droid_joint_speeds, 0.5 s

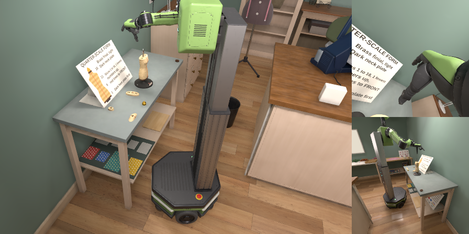R joints -15 62 137 -95 62, 397 -430 1145, 9 -43 -90, 79 -51 33, 72, tips 15 -13 123, 15 106 124, 7 43 74, -10 40 66. Torso joints 880. Base. Camera 254 1188 1811, -9 -76 -64, -100 7 6

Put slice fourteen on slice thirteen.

[0.01, -0.02, -0.01, 0.00, -0.02, 0.25, 0.000, 0.000, 0.000, 0.000, 0.000, 0.000, 0.000, 0.000, 0.000, 0.000, 0.000, 0.000, 0.000, 0.000, 0.000, 0.066]
